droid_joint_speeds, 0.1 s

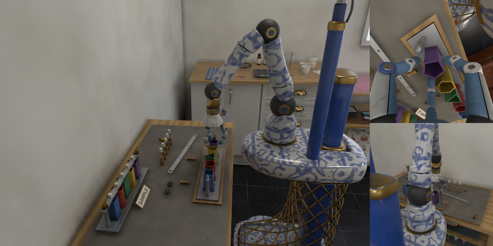R joints -1 10 14 133 -4 37 -102, 368 78 985, -1 1 -100, -50 87 1, 50, tips 0 -33 146, 29 16 147, -29 16 147. Torso joints 589. Base. Camera 271 1263 1681, 17 -88 -45, -98 -17 -4

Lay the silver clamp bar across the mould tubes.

[0.01, -0.03, 0.00, -0.03, 0.02, 0.06, -0.01, 0.65, 0.000, 0.000, 0.000, 0.000, 0.000, 0.000, 0.000, 0.000, 0.000, 0.000, 0.000, 0.000, 0.00]
